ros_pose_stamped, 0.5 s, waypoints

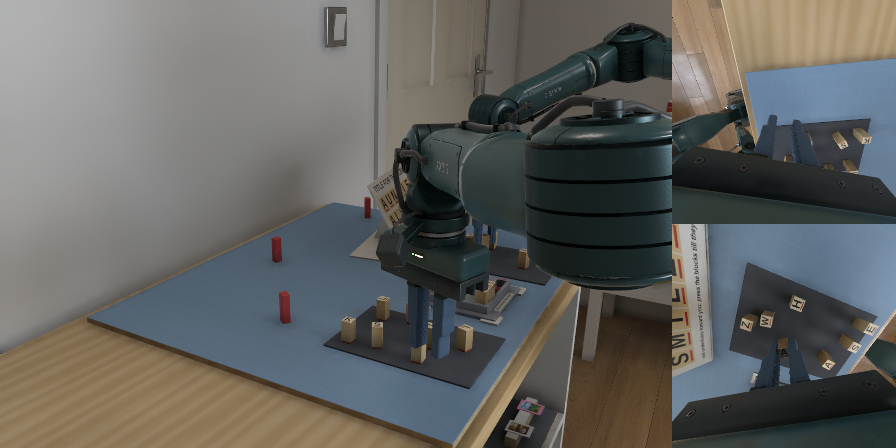R 477 -155 856, 0 0 -100, -83 -55 0, 13. L 394 274 879, 0 0 -100, 95 -31 0, 21. Base. Camera 152 860 1222, 50 -81 -31, -85 -52 -1
right_pose: {position: {x: 0.4766, y: -0.1549, z: 0.8558}, orientation: {x: 0.881, y: -0.473, z: 0.000, w: 0.001}}
right_gripper: {position: 0.0128}
left_pose: {position: {x: 0.3936, y: 0.2739, z: 0.8788}, orientation: {x: 0.809, y: 0.587, z: 0.002, w: 0.001}}
left_gripper: {position: 0.0208}
base: {forward: 0.0000, left: 0.0000, turn_left: 0.000}

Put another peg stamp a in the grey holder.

right_pose: {position: {x: 0.4628, y: -0.0731, z: 0.8887}, orientation: {x: 0.959, y: -0.283, z: 0.001, w: 0.000}}
right_gripper: {position: 0.0000}
left_pose: {position: {x: 0.3935, y: 0.2740, z: 0.8788}, orientation: {x: 0.809, y: 0.587, z: 0.002, w: 0.002}}
base: {forward: 0.0000, left: -0.0001, turn_left: 0.000}
